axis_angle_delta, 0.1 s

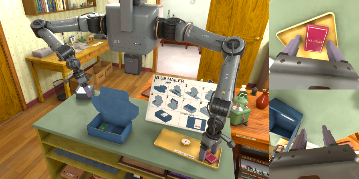R 261 -199 167, -8 34 -94, -72 -67 -18, 46. L 358 546 19, 0 0 -100, 79 -62 0, 78. Base. Camera 1139 438 763, -82 -31 -47, -35 94 1

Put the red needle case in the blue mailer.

right position: 0.0 0.0 0.0
left position: 0.0 0.0 -0.2; rotation: 0.33 -0.94 -0.05 0.1; gripper: 4.9
base: 0.0 0.0 0.0
